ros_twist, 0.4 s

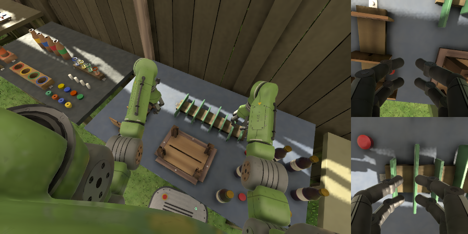R 560 -177 107, 0 0 -100, 16 99 0, 18, tips 18 -17 147, 18 17 147, -18 17 146, -18 -17 146. L 482 271 157, -1 0 -100, -10 -100 0, 17, tips 18 16 146, 18 -17 147, -18 -17 147, -18 17 147. Base. Camera 98 22 797, 49 16 -85, 32 -95 0

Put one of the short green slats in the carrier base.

right_twist: {linear: {x: -0.010, y: -0.080, z: -0.055}, angular: {x: 0.01, y: 0.01, z: -0.07}}
right_gripper: {position: 0.018}
right_thumb: {thumb_x: 0.000, thumb_y: 0.000, thumb_z: 0.000}
right_index: {index_x: 0.000, index_y: 0.000, index_z: 0.000}
right_middle: {middle_x: 0.000, middle_y: 0.000, middle_z: 0.000}
right_ring: {ring_x: 0.000, ring_y: 0.000, ring_z: 0.000}
left_twist: {linear: {x: 0.100, y: -0.198, z: -0.054}, angular: {x: -0.01, y: 0.00, z: -0.07}}
left_gripper: {position: 0.017}
left_thumb: {thumb_x: 0.000, thumb_y: 0.000, thumb_z: 0.000}
left_index: {index_x: 0.000, index_y: 0.000, index_z: 0.000}
left_middle: {middle_x: 0.000, middle_y: 0.000, middle_z: 0.000}
left_ring: {ring_x: 0.000, ring_y: 0.000, ring_z: 0.000}
cmd_vel: {linear: {x: 0.000, y: 0.000}, angular: {z: 0.000}}
